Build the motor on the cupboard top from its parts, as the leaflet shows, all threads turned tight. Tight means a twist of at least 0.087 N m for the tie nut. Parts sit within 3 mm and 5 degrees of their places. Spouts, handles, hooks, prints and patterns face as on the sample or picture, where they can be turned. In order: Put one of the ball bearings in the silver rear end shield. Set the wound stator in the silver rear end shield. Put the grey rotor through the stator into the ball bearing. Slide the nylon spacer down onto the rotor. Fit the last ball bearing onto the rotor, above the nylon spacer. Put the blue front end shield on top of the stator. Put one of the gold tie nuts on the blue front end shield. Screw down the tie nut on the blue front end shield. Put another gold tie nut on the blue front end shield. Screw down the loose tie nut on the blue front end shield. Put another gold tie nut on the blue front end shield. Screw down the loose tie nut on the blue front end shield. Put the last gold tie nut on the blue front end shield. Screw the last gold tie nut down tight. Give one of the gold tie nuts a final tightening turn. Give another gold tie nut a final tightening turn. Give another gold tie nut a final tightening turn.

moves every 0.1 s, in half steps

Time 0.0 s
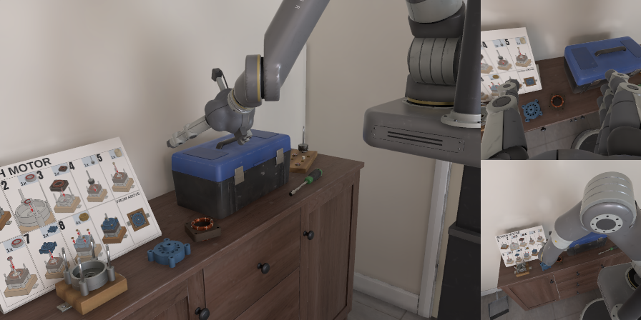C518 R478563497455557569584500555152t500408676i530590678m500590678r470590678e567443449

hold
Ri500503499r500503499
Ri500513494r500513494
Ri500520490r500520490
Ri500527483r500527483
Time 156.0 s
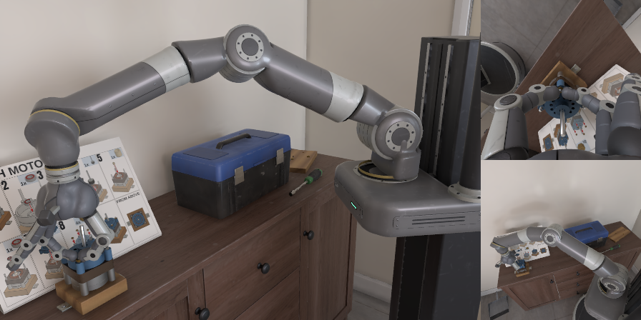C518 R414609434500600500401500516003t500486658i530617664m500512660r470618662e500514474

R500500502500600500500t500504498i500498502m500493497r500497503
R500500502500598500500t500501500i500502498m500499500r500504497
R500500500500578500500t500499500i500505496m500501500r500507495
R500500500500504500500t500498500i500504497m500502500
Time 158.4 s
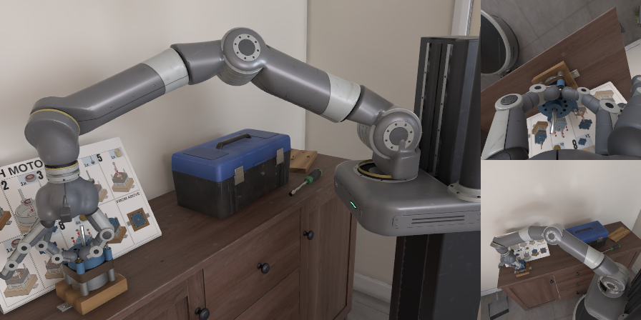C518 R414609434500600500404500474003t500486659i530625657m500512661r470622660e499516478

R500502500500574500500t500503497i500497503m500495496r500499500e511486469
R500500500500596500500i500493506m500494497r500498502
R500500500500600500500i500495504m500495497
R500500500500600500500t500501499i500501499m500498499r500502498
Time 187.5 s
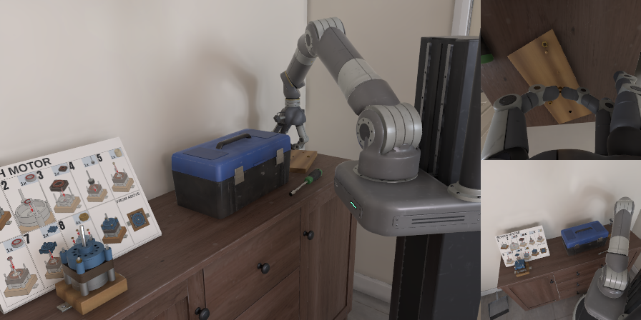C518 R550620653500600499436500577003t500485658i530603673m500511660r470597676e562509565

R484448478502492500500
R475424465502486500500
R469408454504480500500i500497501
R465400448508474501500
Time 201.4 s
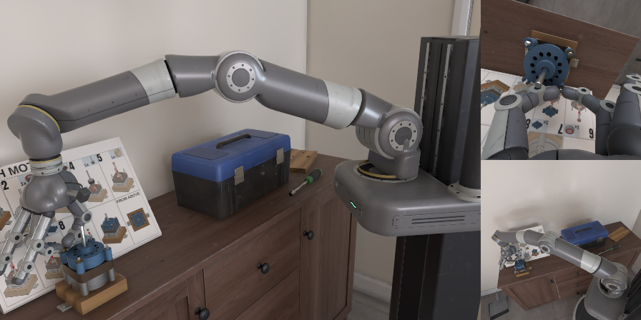C518 R401609445500600500443500418003t500486658i530617663m500512660r470621660e496524467

Ri500503498
R500500500t500499500i500503498r500502498
Ri500505496
R500498500500492500500i500505495r500503497
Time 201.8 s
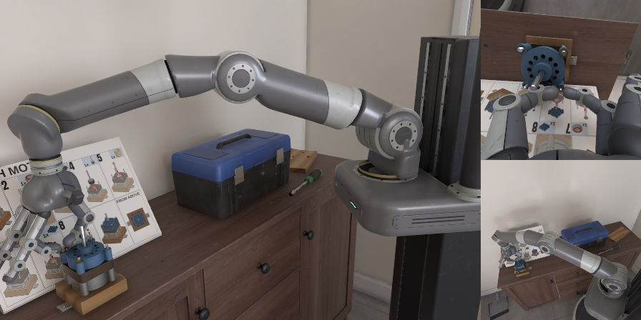C518 R401609445500600500437500423006t500484658i530620661m500513660r470621660e496524466

R500500500500458500500r500504496
R500500500500420500500r500505496
R502500500500404500500i500502498
R502498500500402500500t500501500m500499500r500503497
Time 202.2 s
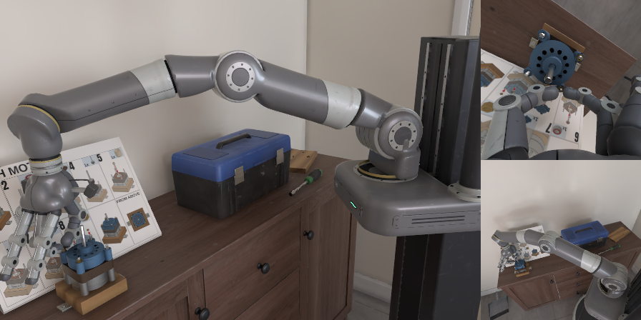C518 R402609445500600500483500401006t500484658i530624657m500513660r470624658e496524468

R500498500500402500500t500505500m500495500
R500500500500404500500
R500500500500442500500t500500499m500499500
R500500498500520500500t500502497i500499502m500495496r500498502
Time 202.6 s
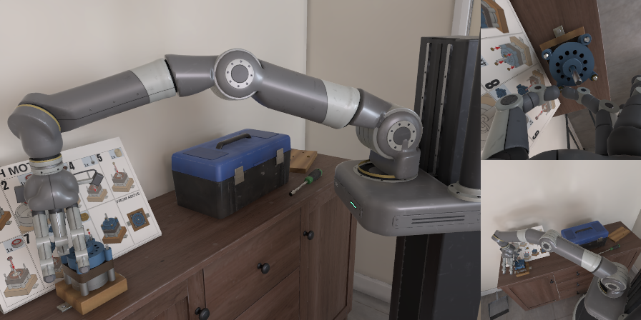C518 R402608445500600500545500411002t500486659i530624657m500512661r470625657e496524470

R500500498500578500500t500505496i500495505m500491494r500493506
R500500500500598500500t500507496i500493506m500489493r500493506
R500498500500600500500t500505497i500495504m500492495r500496504
R500500500500598500500t500502499i500502498m500497498r500502498
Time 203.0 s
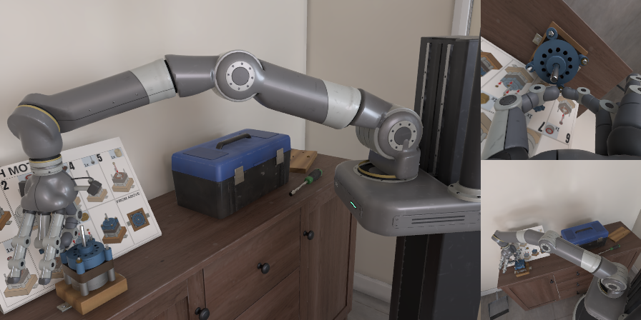C518 R402609444500600500479500402003t500485658i530618662m500511661r470619662e496524468

R500500500500592500500t500499500i500506495m500501500r500505496
R500500500500530500500t500498500m500502500
R500500500500450500500
R500498502500410500500m500502500
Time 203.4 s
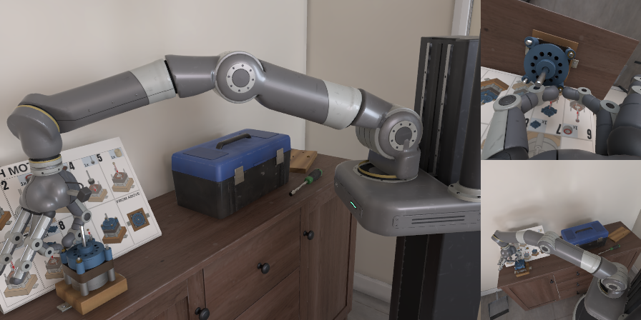C518 R401609444500600500460500408005t500484658i530624658m500513661r470624658e496524467

R502500502500400500500t500501500r500500499
R502500500500400500500t500506500i500501499m500494500r500501499
R500500500500402500500m500494500
R500500500500428500500t500500499m500494500
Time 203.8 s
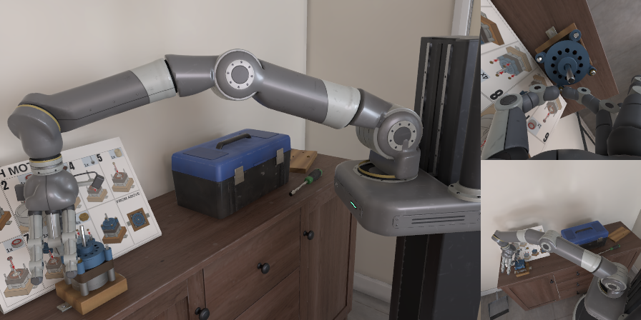C518 R402608445500600500536500407003t500486659i530625657m500512662r470622660e496524470

R500500498500504500500t500502497i500499501m500496496r500502498
R500502500500572500500t500505496i500494505m500492494r500498501
R498500500500596500500t500508495i500493506m500489492r500494505
R500498500500598500500t500507496m500490494r500495504
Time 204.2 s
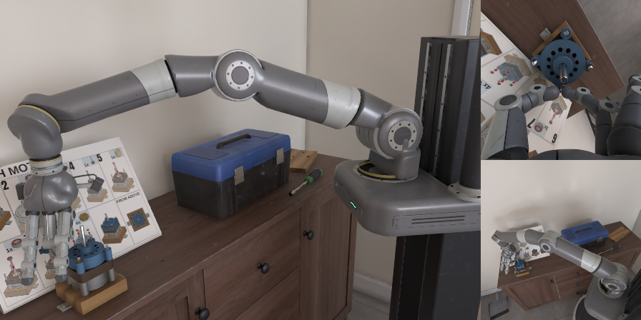C518 R402609444501600500502500400002t500485658i530620661m500511661r470617664e496524468

R500500500500598500500t500503499i500501499m500496498r500502499
R500500500500598500500t500499500i500505496m500501500r500507495
R500500500500544500500t500498500m500502500
R500500500500462500500
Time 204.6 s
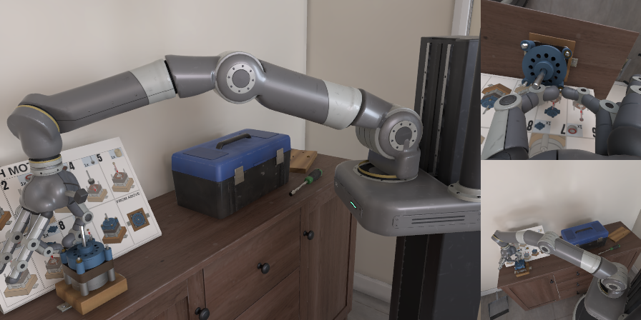C518 R401609444500600500446500416004t500485658i530623658m500512661r470620661e496524466

R500500502500416502500m500502500
R502500500500402500500i500500499r500503497
R502498500500400500500t500506499i500501499m500494499r500504496
R500500500500402500500t500506500r500504496
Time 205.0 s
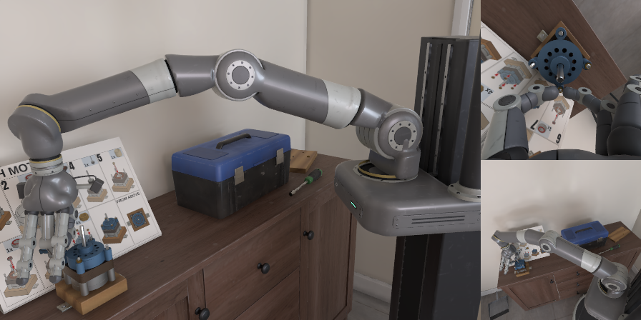C518 R402609444500600500514500401005t500484658i530622660m500512661r470620661e496524469

R500500500500418500500t500500499
R500500500500488500500t500502498i500502498m500495497r500504497
R500500500500562500500t500505496i500498502m500492494r500500499
R500500500500594500500t500508495i500494505m500489492r500495504
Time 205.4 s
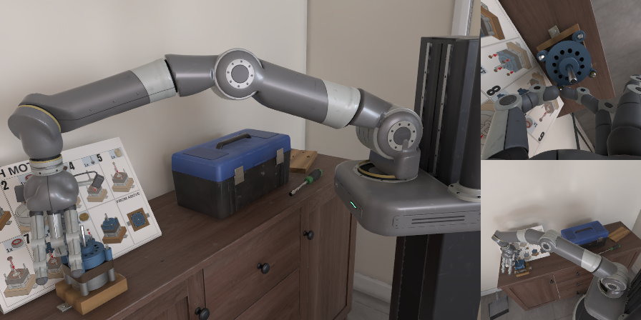C518 R402609444500600500525500403002t500485658i530621660m500511661r470621660e496524469

R500500500500598500500i500492506m500490493r500493506
R500500500500598500500t500503498i500498502m500495497r500499502
R500500500500598500500t500499500i500505496m500500501r500504497
R500500500500560500500t500498500i500505496m500501500
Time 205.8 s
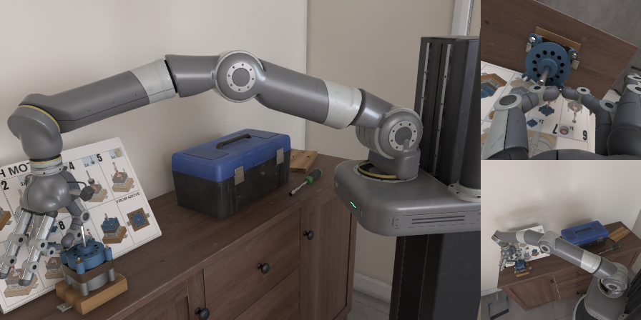C518 R401609444500600500451500413003t500485658i530618663m500511661r470618663e496524467

R502500500500480500500t500497500i500504497m500502500
R500500502500420500500t500498500
R500498502500402500500t500501500m500503500
R500500500500402500500t500505499i500503497m500495499r500504496
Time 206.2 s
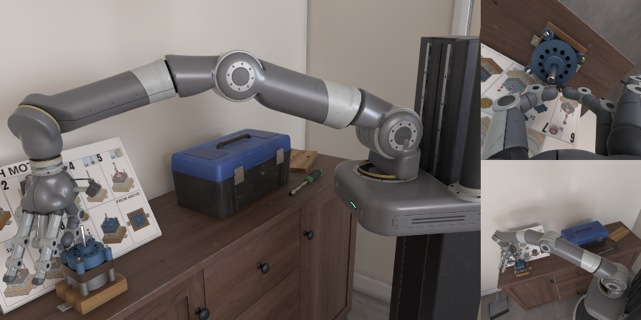C518 R402609445500600500490500400007t500483658i530621661m500513661r470620661e496524468

R500500500500402500500t500506499
R500500502500408500500t500501500r500504496
R500500500500470500500t500502498m500496497r500504497
R500500500500550500500t500504497i500500499m500492495r500501499
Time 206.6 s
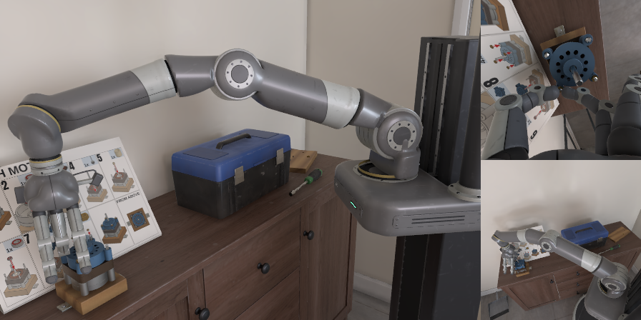C518 R402609444500600500543500410003t500485658i530621660m500511661r470621660e496524470

R500500500500590500500t500507496i500496503m500489493r500496503
R500500500500598500500t500507496i500493505r500492506
R500500500500600500500t500504497i500499501m500493496r500497502
R500500500500600500500t500500499i500507495m500499500r500504497
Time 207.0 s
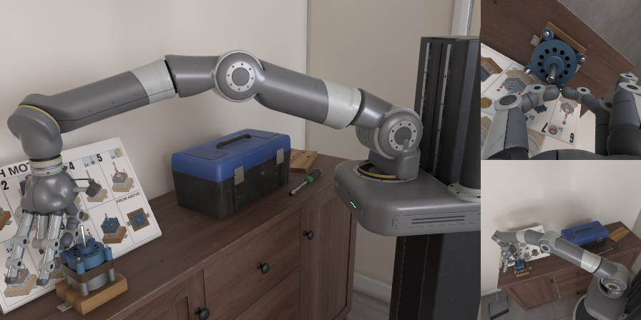C518 R401609444500600500472500404003t500485658i530611668m500511661r470616664e496524467

R500500500500586500500t500498500m500501500
R502500500500546500500t500498500m500502500
R502500502500512500500
R500498500t500501500
